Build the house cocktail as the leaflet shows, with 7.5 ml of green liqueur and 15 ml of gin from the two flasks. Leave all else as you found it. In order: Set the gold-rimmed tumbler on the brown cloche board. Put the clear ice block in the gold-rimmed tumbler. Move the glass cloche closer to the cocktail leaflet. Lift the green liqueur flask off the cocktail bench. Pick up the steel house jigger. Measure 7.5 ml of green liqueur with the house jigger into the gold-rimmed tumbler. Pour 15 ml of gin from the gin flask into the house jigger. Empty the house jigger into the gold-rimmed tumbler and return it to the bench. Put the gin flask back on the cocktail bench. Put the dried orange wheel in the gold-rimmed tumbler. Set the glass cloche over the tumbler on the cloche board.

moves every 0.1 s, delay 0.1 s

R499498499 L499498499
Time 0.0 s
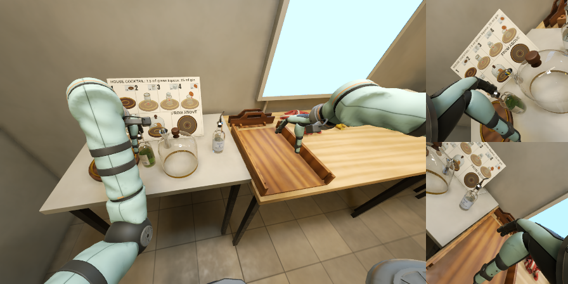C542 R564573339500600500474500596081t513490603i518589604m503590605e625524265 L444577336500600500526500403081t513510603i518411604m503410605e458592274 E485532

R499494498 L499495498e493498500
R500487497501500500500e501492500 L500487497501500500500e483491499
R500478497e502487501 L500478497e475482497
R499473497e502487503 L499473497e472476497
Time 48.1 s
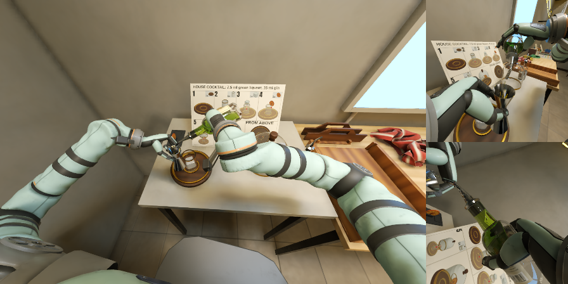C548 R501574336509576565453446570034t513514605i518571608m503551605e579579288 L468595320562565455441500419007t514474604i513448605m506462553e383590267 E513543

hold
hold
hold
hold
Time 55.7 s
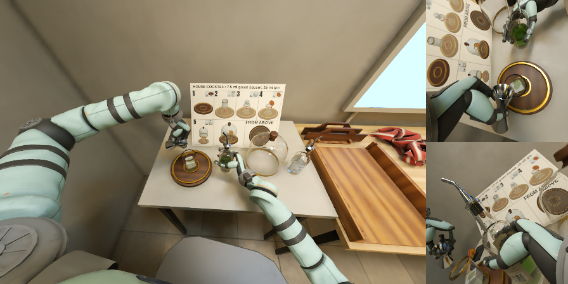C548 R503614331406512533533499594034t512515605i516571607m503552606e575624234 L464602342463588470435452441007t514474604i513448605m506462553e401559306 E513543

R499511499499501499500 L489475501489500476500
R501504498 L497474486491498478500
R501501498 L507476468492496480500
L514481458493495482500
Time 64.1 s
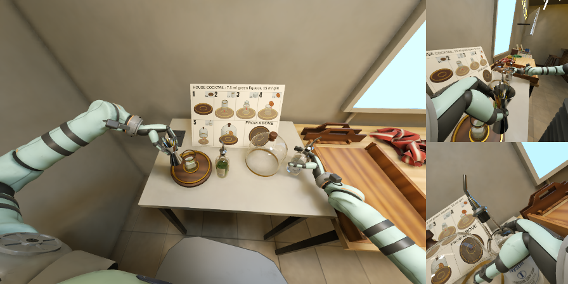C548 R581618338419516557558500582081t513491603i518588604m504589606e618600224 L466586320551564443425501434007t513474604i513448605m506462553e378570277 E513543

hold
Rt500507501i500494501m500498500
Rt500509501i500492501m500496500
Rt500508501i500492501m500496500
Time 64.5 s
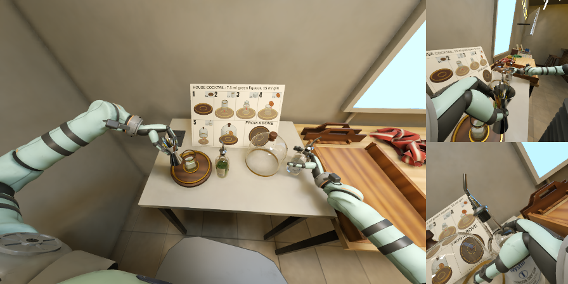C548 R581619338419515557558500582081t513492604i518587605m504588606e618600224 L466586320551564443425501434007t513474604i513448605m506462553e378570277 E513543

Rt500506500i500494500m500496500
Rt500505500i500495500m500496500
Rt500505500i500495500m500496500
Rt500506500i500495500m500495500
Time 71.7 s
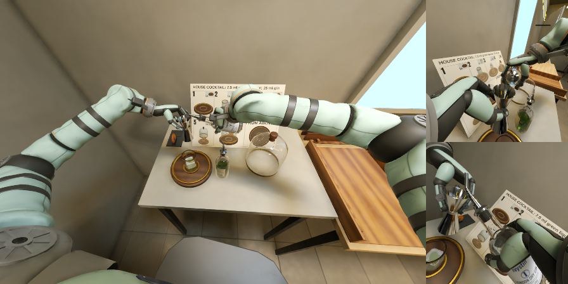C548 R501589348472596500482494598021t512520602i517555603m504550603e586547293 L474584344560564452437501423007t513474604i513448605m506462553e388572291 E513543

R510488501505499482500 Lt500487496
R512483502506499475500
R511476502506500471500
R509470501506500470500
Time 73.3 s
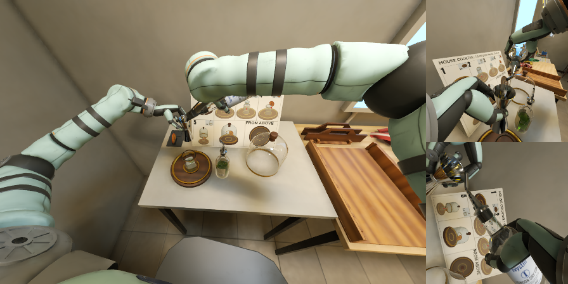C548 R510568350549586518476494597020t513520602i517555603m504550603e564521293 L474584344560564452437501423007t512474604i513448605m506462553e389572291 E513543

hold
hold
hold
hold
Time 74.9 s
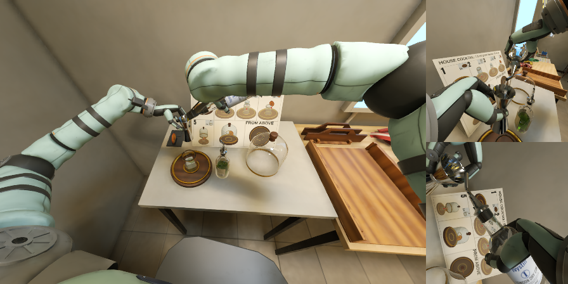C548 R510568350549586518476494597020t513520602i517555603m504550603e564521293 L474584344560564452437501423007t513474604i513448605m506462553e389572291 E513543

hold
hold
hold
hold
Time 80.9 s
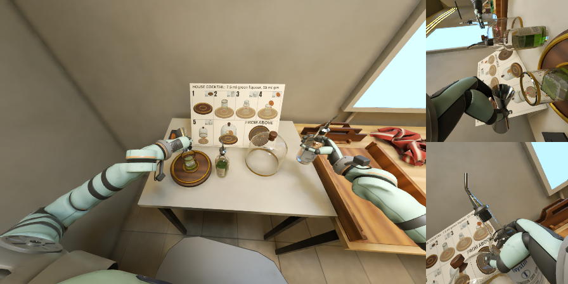C548 R580598336416518552553499585020t513520602i517555603m504549603e625589223 L470602344489560580407523470007t514474604i513448605m506462553e391601269 E513543

R501543501500502500500
R500528500
R500512499
R499504499499500499500 L499498499501500500500
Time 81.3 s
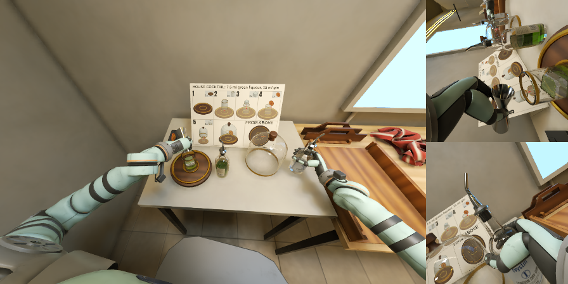C548 R582617338418517554555500583020t513520602i517555603m504549603e622595225 L470603344489557581407523471007t514474604i513448605m506462553e392601268 E513543

R499501499
hold
hold
hold
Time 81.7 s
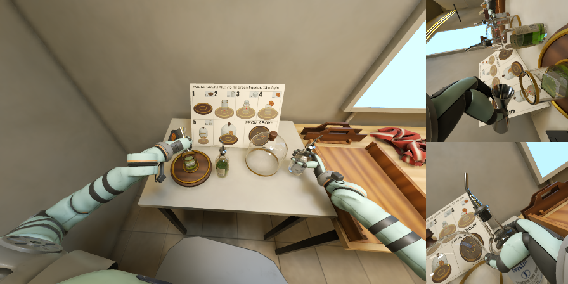C548 R582618338418518554555500583020t513520602i517555603m504549603e622595225 L470602344489556582407523471007t514474604i513448605m506462553e392602268 E513543

hold
L498500500
hold
hold
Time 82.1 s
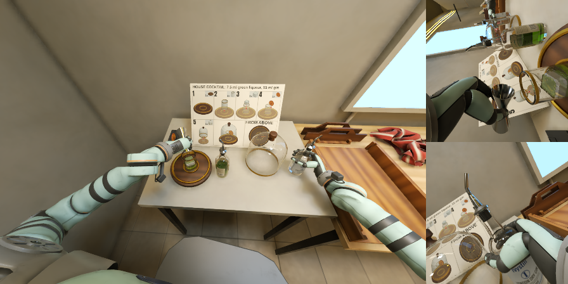C548 R582618338418518554555500583020t514519602i517555603m504549603e622595225 L470603345489556582407523471007t514474604i513448605m506462553e392601268 E513543

hold
hold
hold
R499500499t502529491i500491498m500490495
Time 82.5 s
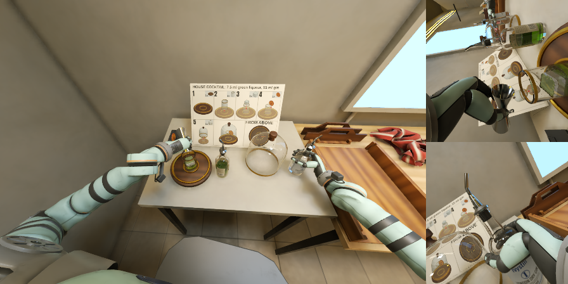C548 R582618338418518554555500583020t514519602i517555603m504549603e622595225 L470603345489556582407523471007t514474604i513448605m506462553e392601268 E513543

Rt501515499i501506501m499500499
Rt500487504i501531499m499525501
Rt501460495i500544493m499544497
Rt500453487i500540488m500555487
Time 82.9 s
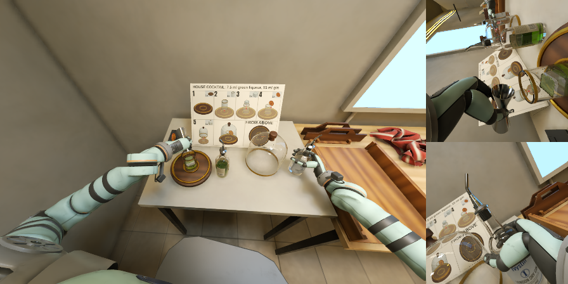C548 R582618338418518554555500583030t514518604i518566604m503555604e622595226 L470603345489556582407523471007t514474604i513448605m506462553e392601268 E513543

Rt500465487i500527488
R500498499t497481488i500513492
Rt498489490i500507496
Rt499494492
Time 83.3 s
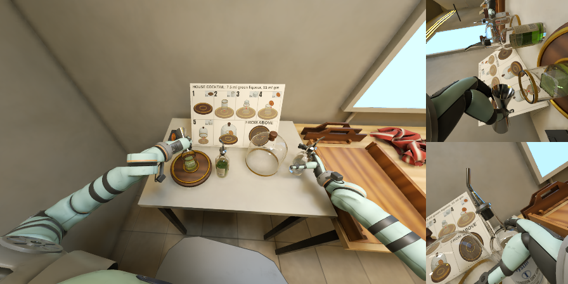C548 R582619338418519554555500583081t514473594i518607592m503608592e622595225 L470603345489556582407523471007t514474604i513448605m506462553e392601268 E513543

Rt500498497
R501498499t500500501i500499500 L500498500498500499500
R503497497i500499500 L499498500496500498500
R507495495t500502501i500497502m500499500 L498498501491500497500
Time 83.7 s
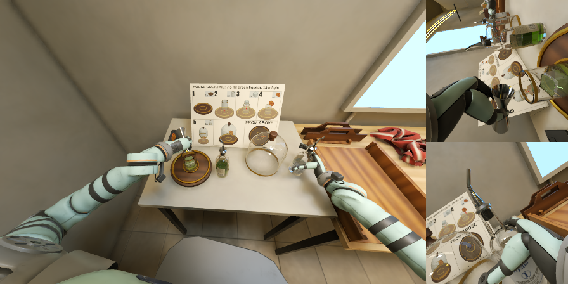C548 R582618338418519554555500583081t513468589i518610590m503610591e622595225 L470603345489557581407523471007t514474604i513448605m506462553e392601269 E513543

R512494492t500509506i499492505m500496502 L498498502485500494500
R516493489t500504504i500496504m500496504 L498497504479500491500
R520491487t500503503i500498502m500496504 L498497504474500490500
R522489486t500504503i500497502m500499501 L498496504471500489500e494473521
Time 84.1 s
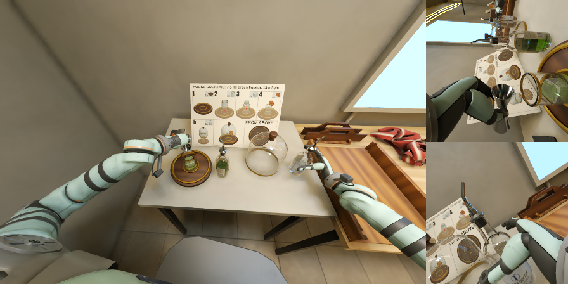C548 R587617335418519554555500583081t513474593i518604594m503607593e626589223 L470603346495574567409525466007t514474604i513448605m506462553e389595274 E513543

R522486486t500498499i500497502m500498502 L498495504470500488500
R516475489499499497500t500501501i500495503m500495504 L497494505471500488500
R505457495497497492500t500502501 L495494508471500488500
R497446500496496489500t500503502i500496503m500495504 L492495518473500488500t499487496i502513495
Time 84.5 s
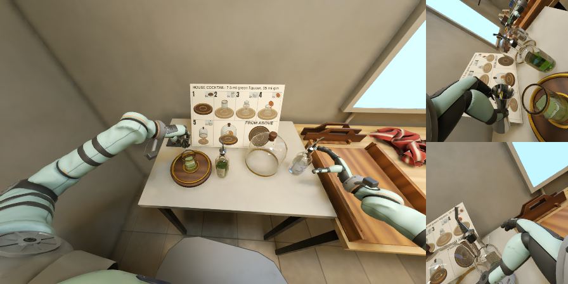C548 R596608329418522553554499584081t513475595i518601597m503603597e633571219 L469603347512597523414522454007t514474604i513448605m506462553e387581285 E513543

R492444501495496488500t500503502m500495503 L488497531475500489500e516494524
R487447502495495487500t500508505i500497503m500495504 L497497533476500490500
R483452503495495486500t500505503i500495503m500494503 L517497523477501491500
R481459503495496486500t500507504i500494503m500494503 L534496509480502493500
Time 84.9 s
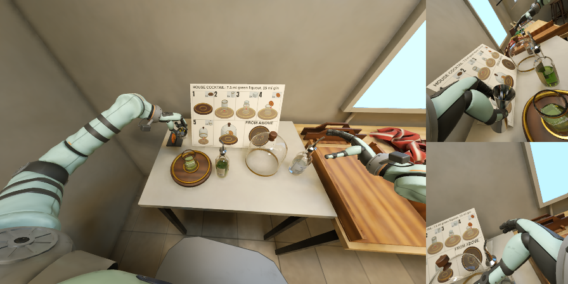C548 R593588330420539546549496587081t513479597i518598599m503598601e636554221 L467602357527596489417517447007t512474604i513448605m506462553e393579294 E513543

R477467503495496487500t500505503m500498501 L545496497483502495500t502487496i502513496
R471477503495495487500t500510503i500490503m500495501e497485520 L550497492485502495500
R465487504494495487500t500500499i500497502m500496502 L550498493487502495500
R461495506494495486500t500503501m500496502 L550498495488502496500
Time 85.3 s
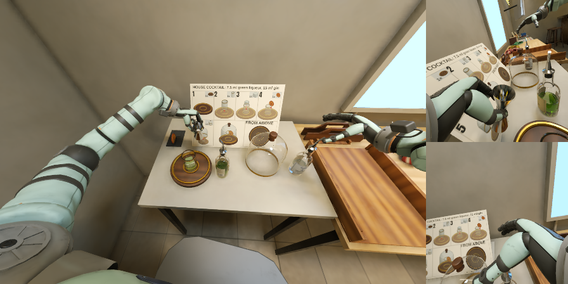C548 R584574332428558538543494590081t513487602i518591603m503593603e635541227 L486601358535586462416510446007t512474604i513448605m506462553e408579305 E513543

R461501508495495486500t500500501i500499501m500497501 L551498497489502496500
R465503509495495486500t500507503i500497501m500496500 L550502499490502496500
R470503509495495486500t500508502i500496501m500494500 L549509499490502496500
R475503508495495486500t500510502i500493501m500494501 L543519498492501496500
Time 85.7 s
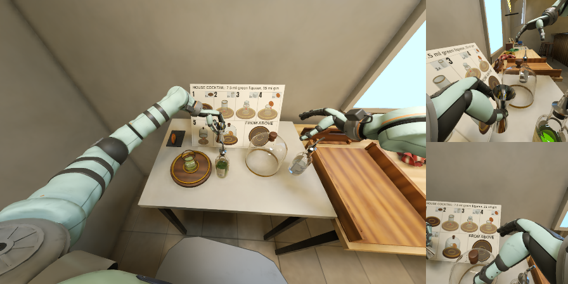C548 R568575335440575527534494594081t512490603i518588605m503588605e632544242 L508601356538575446415505448007t512474604i513448605m506462553e426580312 E513543

R479503507495496486500t500506500i500493500m500494500 L534532498494501497500
R484503507495496487500t500505500m500495500 L522541498496501498500
R489504508494496487500i500496500m500495500 L511545499498500499500
R493505509494496486500t500504500i500494500m500495500 L504536499
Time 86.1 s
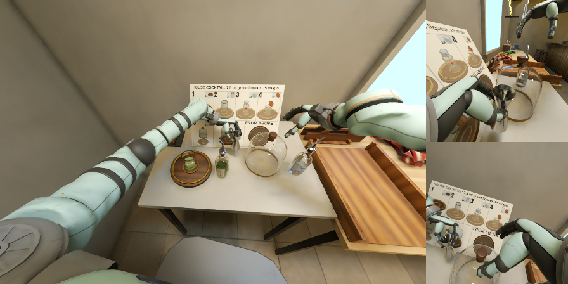C548 R559578338456588517527495596068t513500605i517580605m503581605e626544257 L524614356539567436413503450007t512474604i513448605m506462553e445584313 E513543

R495505509495495486500t500505500i500494500m500495500 L500521498
R495506508496496488500i500495500m500495500 L498509499
R496507507496497489500t500504500i500496500m500495500 L498503499
R497507505497497492500t500505500i500496500m500498500
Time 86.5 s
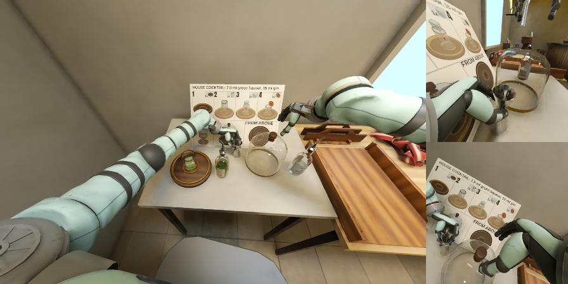C548 R557582342474596507519498598058t513504605i517574605m503575605e621542266 L525626356540566436414503450007t512474604i513448605m506462553e451586311 E513543

R497506502498498495500t501519498i500487499m500494499 Lt503487496
R498505500t500503500i500498500m500499500
Rt500497500i500502500m500499500
R499499499 L500498498
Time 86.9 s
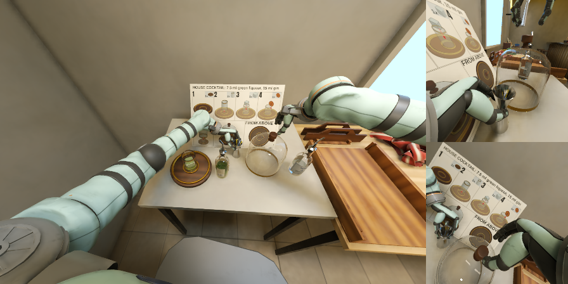C548 R557585344482598503516500599039t513516604i517565605m504570605e618543270 L525626356540566436414503450007t513475604i513448605m506462553e451586311 E513543

hold
hold
hold
hold
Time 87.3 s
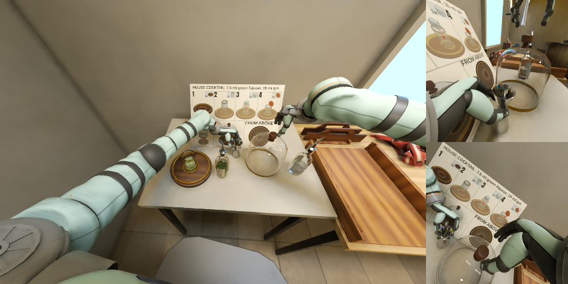C548 R557585344482598503516500599050t513508604i517570605m503570605e617543270 L526626356540566437414503449007t514475604i513448605m506462553e451586311 E513543

R498498500 L498497497
hold
R498498499
hold
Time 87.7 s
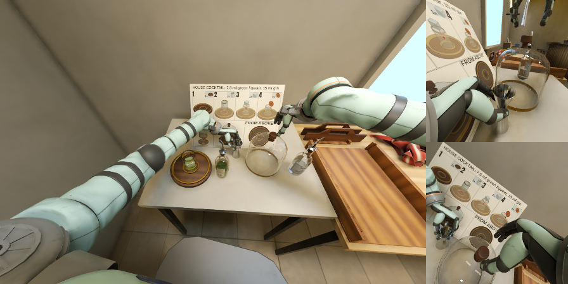C548 R556585344482598503516500599050t513508604i517570605m503570605e617543270 L525626356540566437414503450007t514475604i513448605m506462553e451587311 E513543

hold
Lt501490497i502509497
Lt500497499i500503499
Lt500501500i500499500
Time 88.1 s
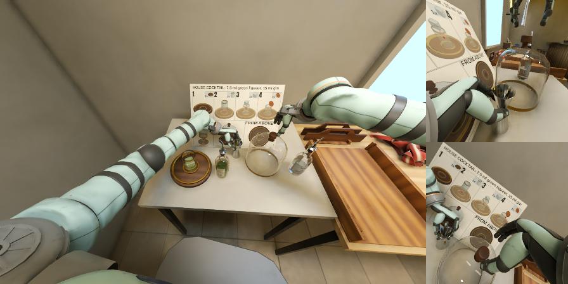C548 R556585344482598503516500599050t513508604i517570605m503570605e617543270 L525626356540566436414503449007t514475604i513448605m506462553e451587311 E513543

Lt500501500i500499500
Lt500502500i500498500
Lt500502500i500498500
Lt500506500i500494500m500500501
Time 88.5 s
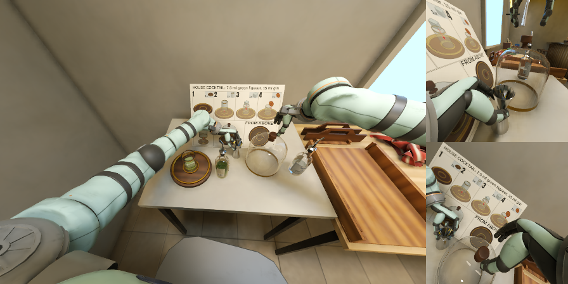C548 R556585344482598503516500599050t513508604i517570605m503570605e617543270 L525626356540566436414503450010t513477604i513446605m506462553e451587311 E513543

Lt500508500i500491500m500500503
Lm500500505
Lm500500505
Lm500500505
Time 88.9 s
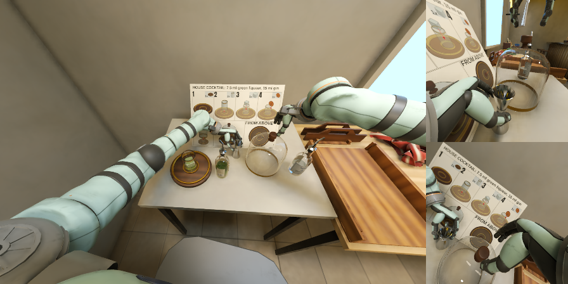C548 R556585344482598503516500599050t513508604i517570605m503570605e617543270 L525626356540566436414503450021t513483604i513438605m506462556e451587311 E513543

Lm500501504
Lm500501504
L499497500
L498495501
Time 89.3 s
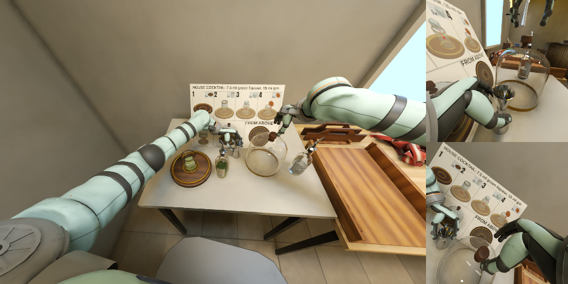C548 R556585344482598503516500599050t513508604i517570605m503570605e617543270 L525626356540566436414503450023t513485604i513437605m506463561e451587311 E513543

L496492504
L494489507
L492487509
L490483511
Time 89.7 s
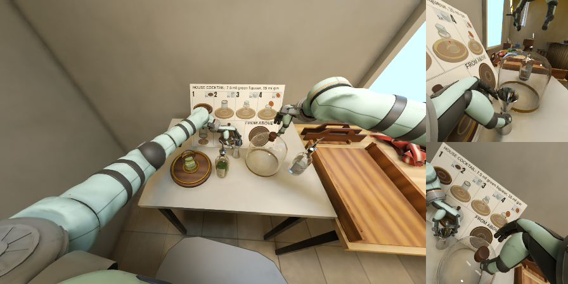C548 R556585344482598503516500599050t513508604i517570605m503570605e617543270 L524624358540566436414503450023t513485604i513437605m505464563e451584312 E513543

L487480509
L485477505
L485478501
L487482499
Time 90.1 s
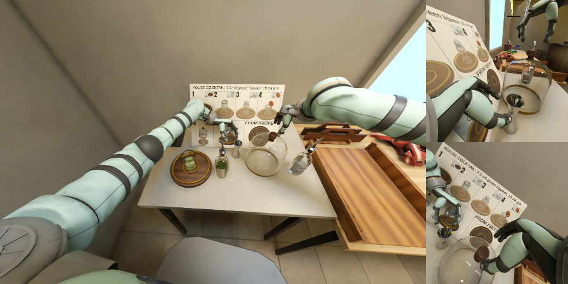C548 R556585344482598503516500599050t513508604i517570605m503570605e617543270 L519616363540566437414503449023t513485604i513437605m505464563e449580314 E513543

L491487499
L495491499
hold
L499497498
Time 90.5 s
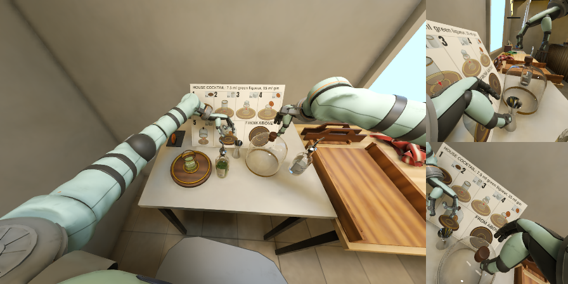C548 R556585344482598503516500599050t513508604i517570605m503570605e617543270 L515610363540566437414503449023t513485604i513437605m505464563e444579315 E513543

hold
hold
Lt499500500
Lt499503501i500496501m500500504
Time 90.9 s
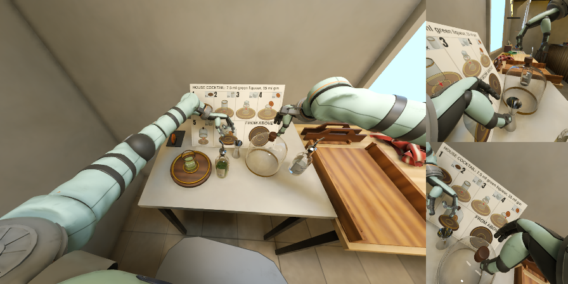C548 R556585344482598503516500599050t513508604i517570605m503570605e617543270 L515610363540566437414503449023t513485604i513437605m505464563e444579315 E513543

Lt499510501i501488501m499497518
Lt500519500i503480500m498479535
Lt500521499i505479498m498459537
Lt500517498m499451524
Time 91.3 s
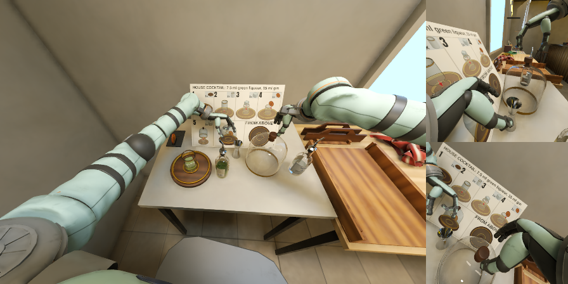C548 R556585344482598503516500599050t513508604i517570605m503570605e617543270 L515610363540566436414503449039t512494605i514425607m504461581e444579315 E513543

Lm500468508
Lm500482500
hold
Lt501500500m500496500
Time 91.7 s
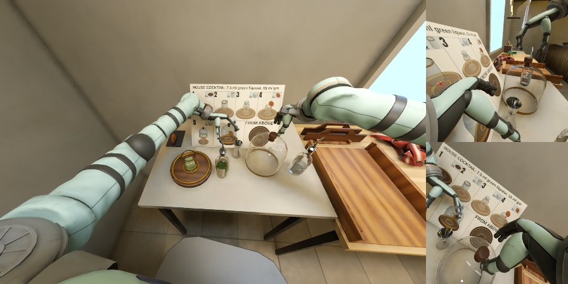C548 R556585344482598503516500599050t513508604i517570605m503570605e617543270 L515610363540566436414503450081t512510603i518411604m503413605e444579315 E513543

L500498498501501500500
L500497498502501500500t500498501i500502501m500501501
L500496499504502501500m500502500
L500496499506504502500t500496501i500502501m500503500
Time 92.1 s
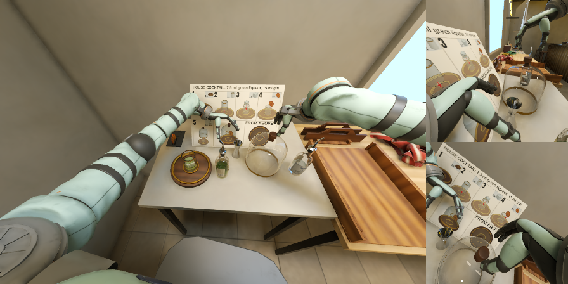C548 R556585344482598503516500599050t513508604i517570605m503570605e617543270 L515610363539568437413504451081t513510604i518412605m503411605e444579315 E513543

L500496498509505502500t500498501i500503501m500501500
L500495498510506502500t500493502i500507501m500503500
L500495499510506503500t500496500i500504500m500505500
L500495499511506503500t500496500i500502499
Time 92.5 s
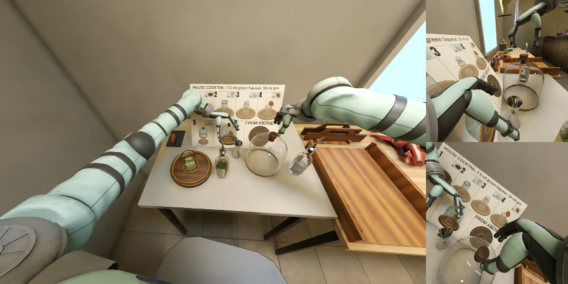C548 R556585344482598503516500599050t513508604i517570605m503570605e617543270 L515609363531577444409507459076t513505605i518418606m503414605e445577316 E513543

L498495499511506503500t500498499i500502499m500505500
L494495499511506503500t500498500i500504500m500505500
L488495500511507503500t500496500i500505500m500505500
L483495501510507503500t500498500i500502500m500501500
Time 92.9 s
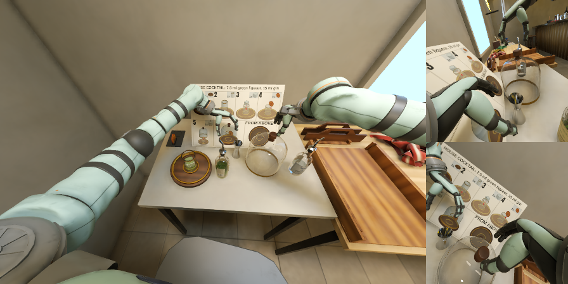C548 R556585344482598503516500599050t513508604i517570605m503570605e617543270 L514608364523586454406508468069t513501605i518421605m503420605e443576316 E513543

L477495503510506503500t500493500i500504500m500501500
L472496503511506503500t500498500i500504500m500505500
L465496504511506503500t500496500i500505500e476496499
L460496505510507503500t500497500i500505500m500505500
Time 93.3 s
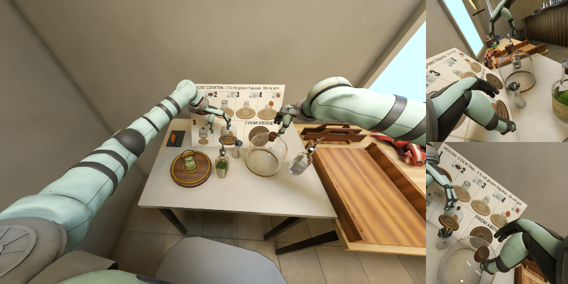C548 R556585344482598503516500599050t513508604i517570605m503570605e617543270 L502607366514594469402508480058t513496605i518426605m503424605e432575316 E513543

L455496505510507503500i500505500m500505500
L452496506510506503500t500494500i500505500m500505500
L451496506509506503500t500497500i500505500m500505500
L450498506509506502500t500495500i500505500m500505500
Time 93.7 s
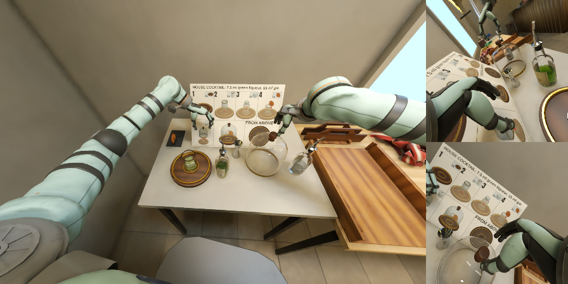C548 R556585344482598503516500599050t513508604i517570605m503570605e617543270 L484606369508598482401506489050t513493605i518431605m503430605e423574314 E513543

L450500507509505502500i500504500m500505500
L451503507509505503500t500494500i500505500m500505500
L453509506508505503500t500496500m500505500
L457514506507505503500t500496500i500503500m500505500
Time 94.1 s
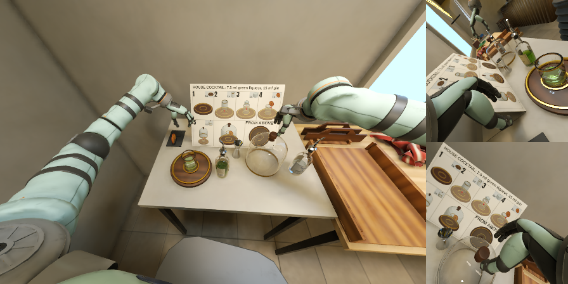C548 R556585344482598503516500599050t513508604i517570605m503570605e618543270 L462607373504600495400504498039t513488605i518437605m503436605e413573310 E513543

L467520505506503502500t500495500i500502500m500503500
L479522503504502502500t500498500m500501500
L490518501t500494499i500505499m500502499
L498511499501500501500t500498500i500501500m500501500
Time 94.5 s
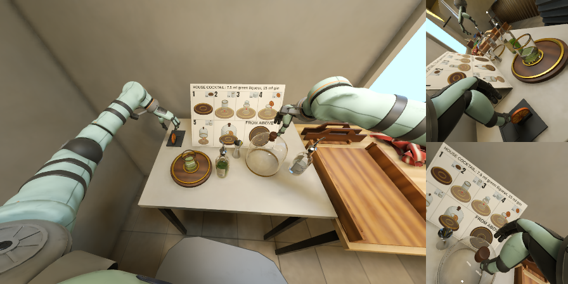C548 R556585344482598503516500599050t513508604i517570605m503570605e618543270 L446616376501600504400501504030t513483605i517440605m503440605e410576307 E513543

L500504498501500500500i500499500m500500501
Lm500499500
hold
L501498499
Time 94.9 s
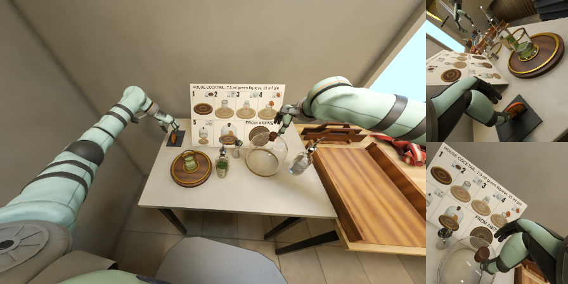C548 R556585344482598503516500599050t513508604i517570605m503570605e617543270 L446619376501600504400501505028t513481605i518441605m503440606e409577306 E513543

L501499499
L501502499
L501505499t500497499i500502500m500502500
L501510499500500501500t500496499i500501500m500500501
